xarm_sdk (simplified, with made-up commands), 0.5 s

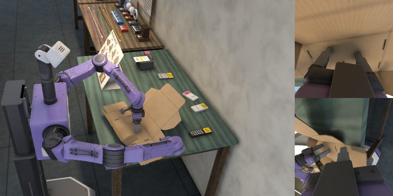R 601 -163 41, -9 70 -71, 12 -70 -70, 0. L 508 53 15, 1 0 -100, -9 -100 0, 80. Base. Camera 176 -1279 1229, 23 78 -59, 97 -23 7
right.set_servo_cartesian([601.1, -162.6, 40.9, -135.5, -1.3, 8.6])
right.set_gripper_position(0)
left.set_servo_cartesian([507.5, 52.7, 14.8, -180.0, -0.4, -5.0])
left.set_gripper_position(722)
base.move(0.0, 0.0, 0.0)

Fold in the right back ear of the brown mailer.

right.set_servo_cartesian([650.4, -117.1, 28.1, -135.2, -4.8, -2.4])
right.set_gripper_position(2)
left.set_servo_cartesian([507.1, 54.3, 1.9, -179.9, 0.1, -5.1])
left.set_gripper_position(724)
